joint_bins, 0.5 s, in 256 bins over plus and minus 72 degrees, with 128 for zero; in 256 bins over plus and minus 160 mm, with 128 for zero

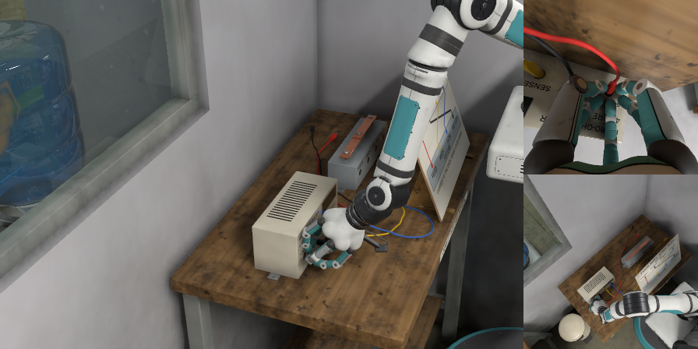R joints -53 49 114 74 -32 -80, 494 362 58, 64 0 -76, 46 80 39, 20, tips 0 -22 147, 21 -3 146, 12 16 146, -7 10 143, -20 -6 146. Torso joints 756. Base. Camera -12 1611 1069, 38 -77 -51, -91 -42 -5

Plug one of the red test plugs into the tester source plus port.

125 128 132 122 121 150 63 128 128 128 128 126 128 128 128 128 122 135 130 128 128 128 128 128 128 128
